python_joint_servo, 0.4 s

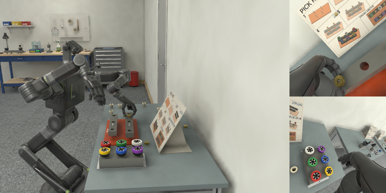R joints 133 71 -94 101 -103 97 -128, 473 -432 321, 0 0 -100, 88 -47 0, 96, tips 15 -12 123, 21 106 124, 4 106 125, -13 107 122, -28 104 102. L joints 99 16 -95 105 56 -95 107, 493 9 94, 0 -1 -100, -95 -31 0, 33, tips 15 -22 124, 24 -71 125, 7 -70 125, -10 -41 65, -22 -39 59. Torso joints 224. Base. Camera 1093 -1653 706, -27 93 -26, 96 28 -1
right.servo_j([2.316, 1.240, -1.639, 1.759, -1.806, 1.691, -2.231])
right.gripper.move(0.096)
right.move_thumb(0.015, -0.012, 0.123)
right.move_index(0.021, 0.106, 0.124)
right.move_middle(0.004, 0.106, 0.125)
right.move_ring(-0.013, 0.107, 0.122)
right.move_little(-0.028, 0.104, 0.102)
left.servo_j([1.736, 0.287, -1.663, 1.838, 0.986, -1.661, 1.867])
left.gripper.move(0.033)
left.move_thumb(0.015, -0.022, 0.124)
left.move_index(0.024, -0.071, 0.125)
left.move_middle(0.007, -0.070, 0.125)
left.move_ring(-0.010, -0.041, 0.065)
left.move_little(-0.022, -0.039, 0.059)
torso.move(0.224)
base.move(0.000, 0.000, 0.000)

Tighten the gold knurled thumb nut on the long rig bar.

right.servo_j([2.317, 1.238, -1.638, 1.760, -1.805, 1.693, -2.229])
left.servo_j([1.867, 0.003, -1.841, 1.424, 1.478, -1.889, 2.595])
left.move_thumb(0.015, -0.023, 0.124)
left.move_little(-0.021, -0.039, 0.060)
